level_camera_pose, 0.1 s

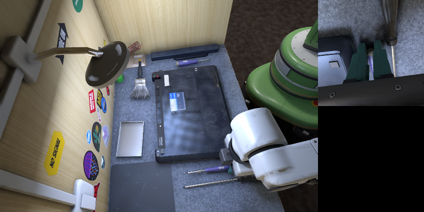R 141 586 160, 0 100 0, 11 0 -99, 13. Camera 1353, -9 84 53, 99 11 0
R535647290500600500511500401013

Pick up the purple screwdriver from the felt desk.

R535640290501600496506496400012
